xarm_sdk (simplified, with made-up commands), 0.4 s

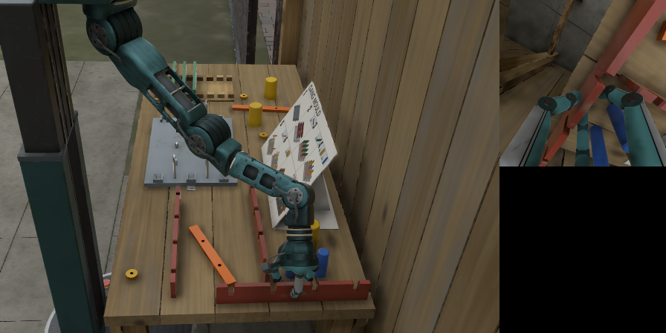R 507 -389 44, 0 0 -100, 1 100 0, 28, tips 0 -11 154, 24 14 152, -24 14 152. Base. Camera 280 -1291 1054, 9 81 -58, 100 -8 5
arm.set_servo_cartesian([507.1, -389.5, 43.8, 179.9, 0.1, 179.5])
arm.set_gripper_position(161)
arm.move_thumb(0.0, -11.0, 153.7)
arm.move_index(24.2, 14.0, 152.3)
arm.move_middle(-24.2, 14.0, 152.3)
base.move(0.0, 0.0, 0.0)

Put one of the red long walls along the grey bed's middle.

arm.set_servo_cartesian([507.1, -389.5, 48.1, 179.9, 0.1, 179.5])
arm.set_gripper_position(75)
arm.move_thumb(0.0, 5.2, 144.9)
arm.move_index(21.5, 12.1, 153.2)
arm.move_middle(-22.4, 13.1, 153.4)
base.move(-0.1, 0.0, 0.0)
